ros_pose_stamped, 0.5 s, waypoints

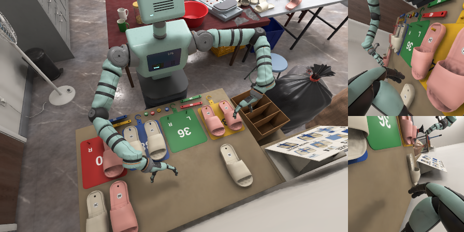R 660 -175 901, 54 3 -84, -1 100 3, 81, tips 13 -19 99, 18 98 99, 3 98 101. L 479 344 926, 42 -1 -91, -1 100 -1, 81, tips 13 15 101, 18 -93 102, 4 -94 103. Base. Camera 804 -175 1715, -48 16 -86, 31 95 0
right_pose: {position: {x: 0.6596, y: -0.1750, z: 0.9011}, orientation: {x: -0.003, y: 0.960, z: 0.015, w: 0.279}}
right_gripper: {position: 0.0806}
right_thumb: {thumb_x: 0.0129, thumb_y: -0.0185, thumb_z: 0.0989}
right_index: {index_x: 0.0182, index_y: 0.0975, index_z: 0.0993}
right_middle: {middle_x: 0.0032, middle_y: 0.0976, middle_z: 0.1010}
left_pose: {position: {x: 0.4786, y: 0.3443, z: 0.9263}, orientation: {x: -0.008, y: 0.977, z: -0.005, w: 0.214}}
left_gripper: {position: 0.0806}
left_thumb: {thumb_x: 0.0129, thumb_y: 0.0146, thumb_z: 0.1009}
left_index: {index_x: 0.0180, index_y: -0.0932, index_z: 0.1017}
left_middle: {middle_x: 0.0039, middle_y: -0.0941, middle_z: 0.1027}
base: {forward: 0.0000, left: 0.0000, turn_left: 0.000}

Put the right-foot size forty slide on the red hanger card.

right_pose: {position: {x: 0.6599, y: -0.1746, z: 0.9007}, orientation: {x: -0.002, y: 0.961, z: 0.014, w: 0.275}}
right_thumb: {thumb_x: 0.0125, thumb_y: -0.0189, thumb_z: 0.0988}
right_index: {index_x: 0.0181, index_y: 0.0976, index_z: 0.0992}
left_pose: {position: {x: 0.4787, y: 0.3439, z: 0.9263}, orientation: {x: -0.008, y: 0.977, z: -0.005, w: 0.214}}
left_thumb: {thumb_x: 0.0131, thumb_y: 0.0147, thumb_z: 0.1009}
left_index: {index_x: 0.0180, index_y: -0.0939, index_z: 0.1012}
left_middle: {middle_x: 0.0039, middle_y: -0.0949, middle_z: 0.1022}
base: {forward: 0.0000, left: -0.0611, turn_left: 0.002}
